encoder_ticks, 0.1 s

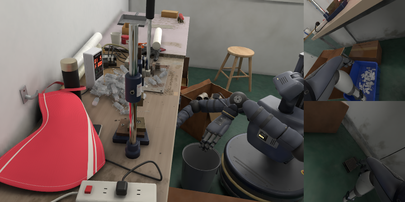R joints 32 63 -45 83 41 -48 41, 572 -489 161, 0 -5 -100, 96 -29 2, 72, tips 15 -12 123, 15 106 123, 6 43 74, -10 40 66, -22 39 59. L joints 116 4 -79 76 77 -98 70, 546 -70 616, 0 0 -100, -100 0 0, 96, tips 15 12 123, 21 -106 124, 4 -106 125, -13 -107 122, -28 -104 102. Torso joints 60. Camera 1268 412 1328, -52 -67 -53, -81 59 5
2407,2759,1538,2991,2518,1505,2514,72,15,-12,123,15,106,123,6,43,74,-10,40,66,-22,39,59,3368,2093,1154,2915,2920,939,2849,96,15,12,123,21,-106,124,4,-106,125,-13,-107,122,-28,-104,102,60

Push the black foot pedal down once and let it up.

2420,2669,1536,2844,2477,1566,2513,72,15,-12,123,15,106,124,6,43,74,-10,40,66,-21,39,60,3368,2093,1154,2915,2921,939,2848,96,15,12,123,21,-106,124,4,-106,125,-13,-107,122,-28,-104,102,60
